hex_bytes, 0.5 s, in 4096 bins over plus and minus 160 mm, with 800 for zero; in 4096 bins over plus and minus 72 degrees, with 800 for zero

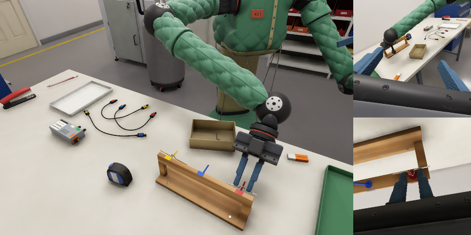R 143 476 319, -43 64 -64, 83 0 -55, 22. L 555 266 677, -96 16 -24, -16 40 90, 110. Camera 577, -3 62 78, 100 5 0

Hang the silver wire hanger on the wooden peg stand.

8177FC6E4800800800AE5800800801800800800000
